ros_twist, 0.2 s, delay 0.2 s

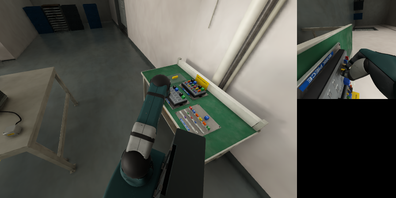R 80 -731 867, -47 -54 -70, 70 -71 8, 0, tips 14 40 124, 16 54 126, 6 45 63. Base. Head -68 46. Camera -29 100 1618, 26 -64 -72, -93 -38 0

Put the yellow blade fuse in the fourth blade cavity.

twist: {linear: {x: -0.005, y: 0.007, z: -0.016}, angular: {x: 0.02, y: 0.00, z: -0.03}}
gripper: {position: 0.000}
thumb: {thumb_x: 0.000, thumb_y: 0.000, thumb_z: 0.000}
index: {index_x: 0.000, index_y: 0.000, index_z: 0.000}
middle: {middle_x: 0.000, middle_y: 0.000, middle_z: 0.000}
cmd_vel: {linear: {x: 0.000, y: 0.000}, angular: {z: 0.00}}
head: {pan: 0.00, tilt: 0.00}
